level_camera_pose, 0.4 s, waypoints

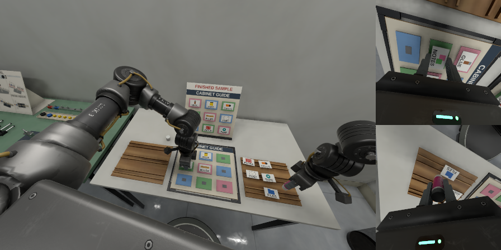R 417 534 174, 0 100 0, -87 0 -48, 25. L -5 610 299, 0 100 0, 16 0 99, 37. Base. Head 16 47. Camera 639, 0 73 68, 100 0 0
R604633293500600500413500452025 L499653325500600500516500599037 B500500500 E500500

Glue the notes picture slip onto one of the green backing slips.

R604633293500600500413500452000 L499654325500600500516500599033
